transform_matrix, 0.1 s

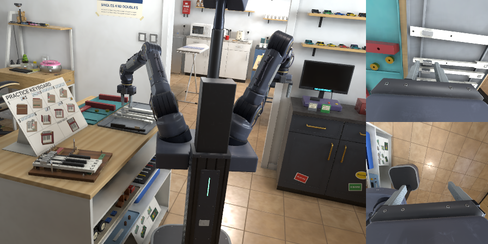R 287 -426 1108, 0 0 -100, 0 -100 0, 110. L 544 435 919, -1 0 -100, -30 -95 0, 38. Base. Camera -1364 231 1544, 93 -8 -35, -6 -100 8
right matrix: 1.000 0.000 -0.002 0.287 0.000 -1.000 0.001 -0.426 -0.002 -0.001 -1.000 1.108; gripper: 0.110
left matrix: 0.954 -0.299 -0.015 0.544 -0.299 -0.954 0.003 0.435 -0.015 0.002 -1.000 0.919; gripper: 0.038
base: 0.000 0.000 0.000

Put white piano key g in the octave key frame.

left matrix: 0.954 -0.299 -0.015 0.543 -0.299 -0.954 0.003 0.434 -0.015 0.002 -1.000 0.914
